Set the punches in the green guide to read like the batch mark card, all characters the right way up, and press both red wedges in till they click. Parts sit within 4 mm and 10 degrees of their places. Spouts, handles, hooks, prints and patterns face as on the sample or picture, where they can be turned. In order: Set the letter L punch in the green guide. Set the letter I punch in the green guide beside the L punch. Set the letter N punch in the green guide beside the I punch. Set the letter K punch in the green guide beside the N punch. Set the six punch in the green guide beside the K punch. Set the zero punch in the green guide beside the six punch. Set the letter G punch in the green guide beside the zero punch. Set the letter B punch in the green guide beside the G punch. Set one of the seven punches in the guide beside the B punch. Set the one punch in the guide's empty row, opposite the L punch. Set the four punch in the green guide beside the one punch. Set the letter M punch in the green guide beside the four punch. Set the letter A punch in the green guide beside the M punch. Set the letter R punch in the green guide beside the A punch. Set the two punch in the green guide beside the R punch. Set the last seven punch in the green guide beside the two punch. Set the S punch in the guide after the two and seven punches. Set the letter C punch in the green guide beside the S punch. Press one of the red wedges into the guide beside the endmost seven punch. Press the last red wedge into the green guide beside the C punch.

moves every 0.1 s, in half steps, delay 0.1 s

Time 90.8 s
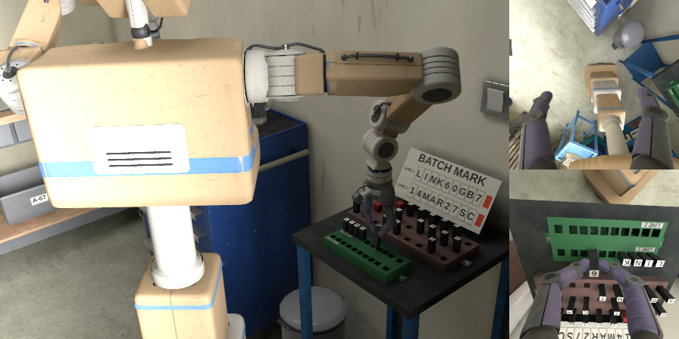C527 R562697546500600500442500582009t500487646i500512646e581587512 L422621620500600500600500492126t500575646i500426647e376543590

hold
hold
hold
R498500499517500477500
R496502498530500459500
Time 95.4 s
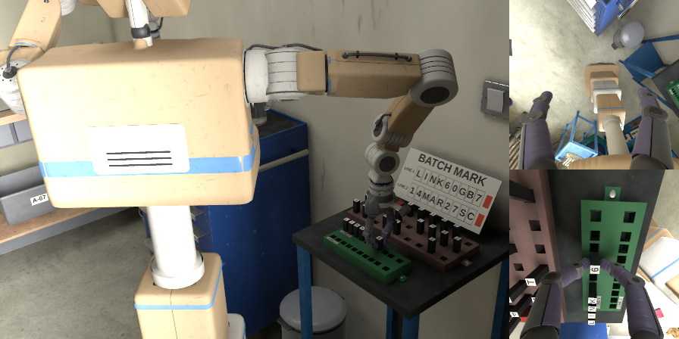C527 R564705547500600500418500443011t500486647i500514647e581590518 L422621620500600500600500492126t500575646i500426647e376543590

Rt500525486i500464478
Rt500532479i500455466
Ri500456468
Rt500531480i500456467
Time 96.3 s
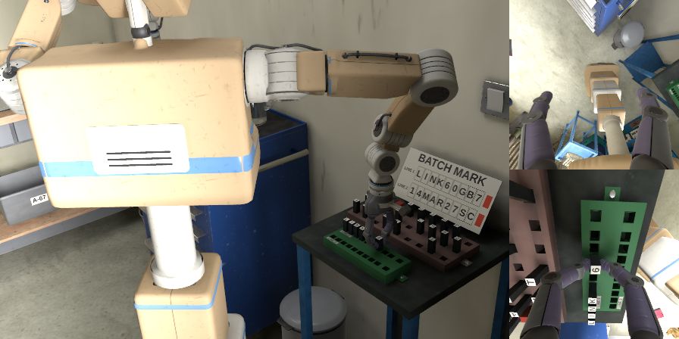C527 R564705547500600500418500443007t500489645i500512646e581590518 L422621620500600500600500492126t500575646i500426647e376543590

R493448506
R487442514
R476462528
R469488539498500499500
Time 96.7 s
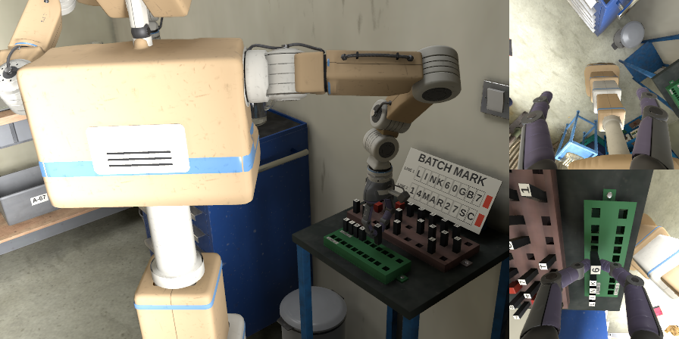C527 R562695548500600501418500443007t500489645i500512646e581587513 L422621620500600500600500492126t500575646i500426647e376543590

R475506530
R486514516
R493510501
R497500497
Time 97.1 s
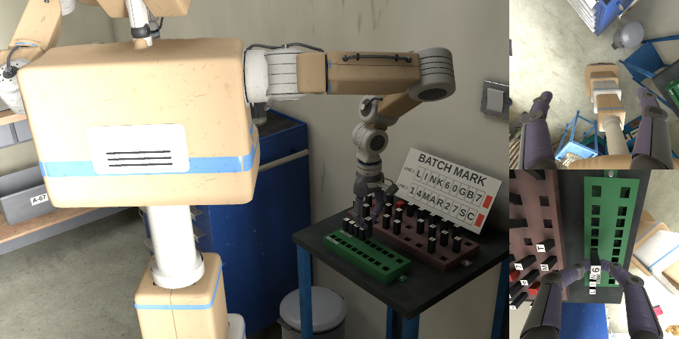C527 R558696555500600500418500443007t500489645i500512646e581590521 L422621620500600500600500492126t500575646i500426647e376543590

hold
hold
R498504499
R496514498
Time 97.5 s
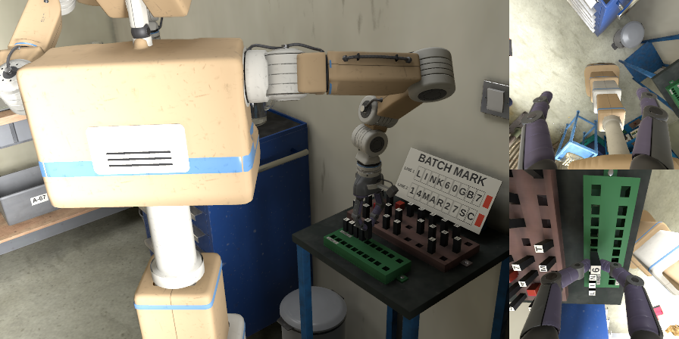C527 R558697555500600500418500443007t500489645i500512646e581590522 L422621620500600500600500492126t500575646i500426647e376543590

R496522498
R498528499
R498526499
R501520498
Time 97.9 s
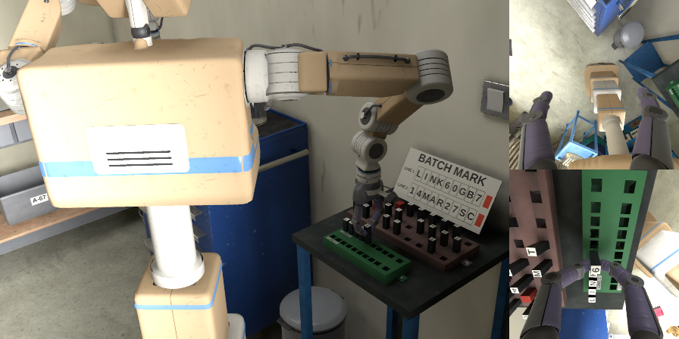C527 R558702555500600500418500442007t500489645i500512646e581592525 L422621620500600500600500492126t500575646i500426647e376543590

R501508498
R499500497
hold
hold
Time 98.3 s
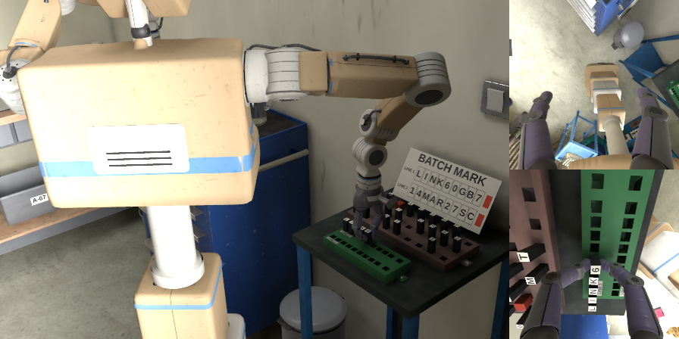C527 R558705555500600500418500442007t500489645i500513646e580593526 L422621620500600500600500492126t500575646i500426647e376543590

R498500499t500516492i500474486
Rt500500499i500499500
R498496499t500498500i500502500
R498490499t500497500i500503500
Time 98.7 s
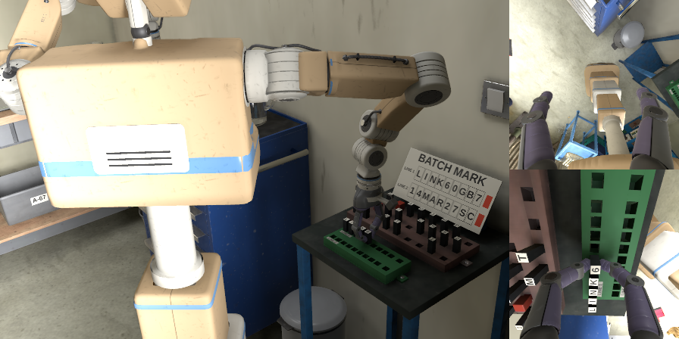C527 R558706555500600500418500443008t500488645i500513646e580594526 L422621620500600500600500492126t500575646i500426647e376543590

R498476499t500499500
R496462498500502500500
R498460499500508500500
R498460504500518500500
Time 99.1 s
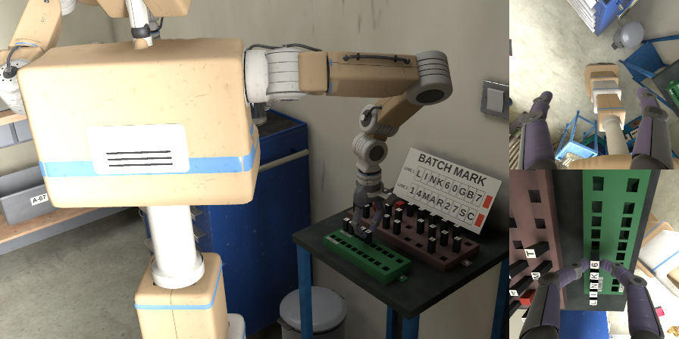C527 R558701555500600500418500443014t500485645i500516646e581592524 L422621620500600500600500492126t500575646i500426647e376543590

R499474511500540500500t500499500i500501500
R502490519499560502500t500498501
R503498526499568502500
R505498533500572500500t500498501
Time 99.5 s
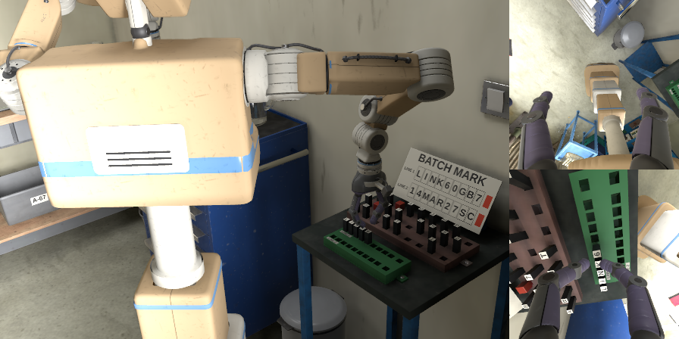C527 R558696558499600500405499469015t500485645i500516646e581590523 L422621620500600500600500492126t500575646i500426647e376543590

R504498539500574500500
R504496544499574502500
R506496545499576502500
R507496547502576501500
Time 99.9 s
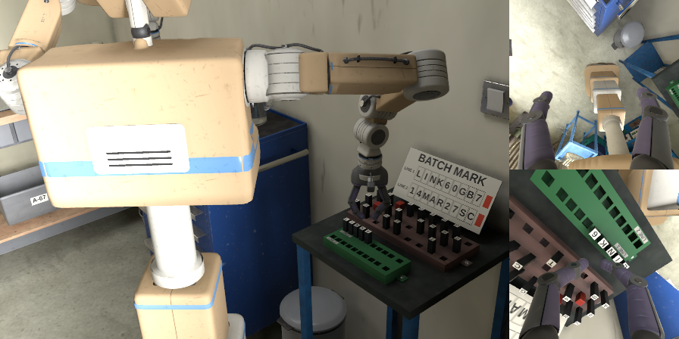C527 R560696567498600500403498524017t500483646i500517646e580592529 L422621620500600500600500492126t500575646i500426647e376543590

R507496547503576499500
R506496545500576500500e490502540
R505496546502576501500e489506537
R507496547503576499500e488510534
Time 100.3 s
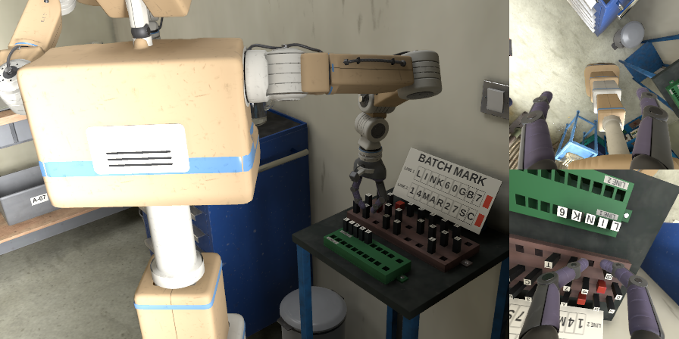C527 R562696577498600501432498573017t500483646i500517646e578593536 L422621620500600500600500492126t500575646i500426647e376543590

R506498545500576500500e487510534
R505496546502574501500e485510537
R505496546503576499500
R506496545503576499500
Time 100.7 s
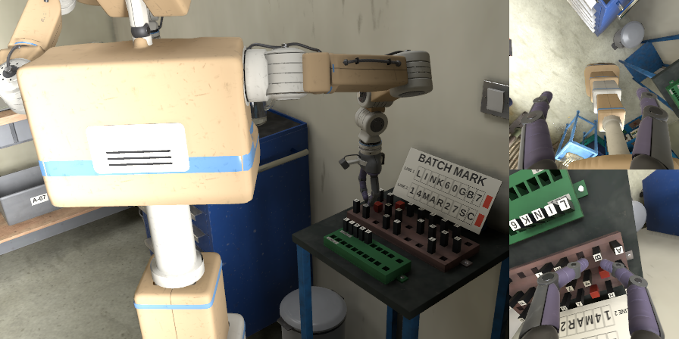C527 R564696588499600503483497599017t500483646i500517646e576595543 L422621620500600500600500492126t500575646i500426647e376543590

R506496540501576498500
R505496537501576498500
R504496530503574499500
R502498525503574499500
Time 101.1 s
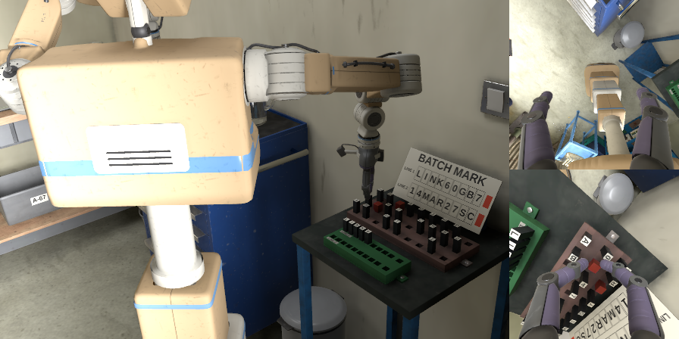C527 R566696598502600503540497592017t500483646i500517646e572598550 L422621620500600500600500492126t500575646i500426647e376543590

R501498518501564498500
R499502511501552498500
R497520505501530498500
R497538501501514498500
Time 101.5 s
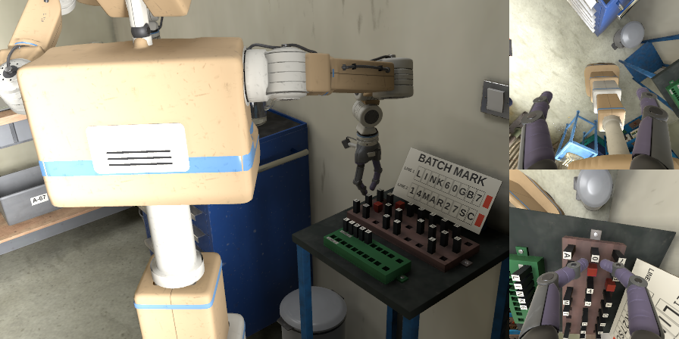C527 R566697603504600503578496562017t500483646i500517646e569601554 L422621620500600500600500492126t500575646i500426647e376543590

R498536499e485516513
R499526497e489510510
R499510497
hold
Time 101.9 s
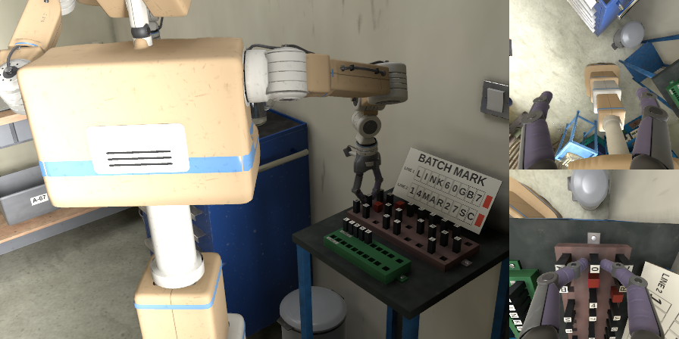C527 R567705603504600502582495557017t500483646i500517646e567604556 L422621620500600500600500492126t500575646i500426647e376543590

hold
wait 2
Rt500505500i500496500
hold
Rt500505500i500496500
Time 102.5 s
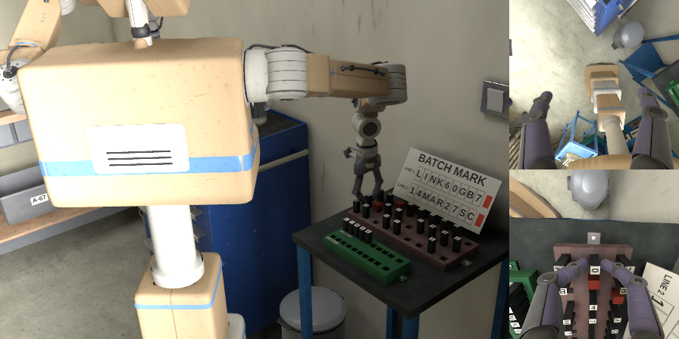C527 R567705603504600503582495557016t500484646i500516646e567605556 L422621620500600500600500492126t500575646i500426647e376543590

Rt500501500i500499500
Rt500508496i500488495
Rt500516492i500476488
Rt500521489i500469483
R496496498
hold
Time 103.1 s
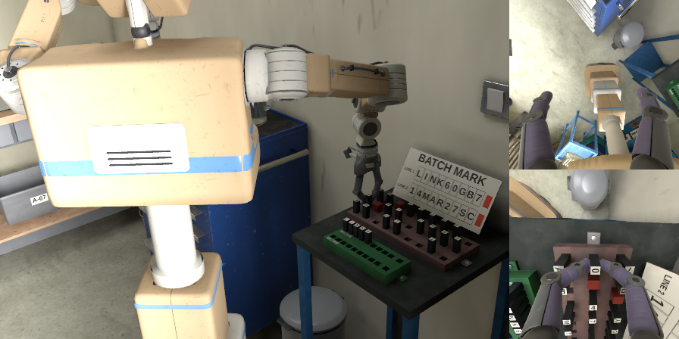C527 R567706603504600503582495557008t500488645i500513646e567605556 L422621620500600500600500492126t500575646i500426647e376543590

hold
R497486497
R497470497
R499446497500498500500
R497422497500494500500
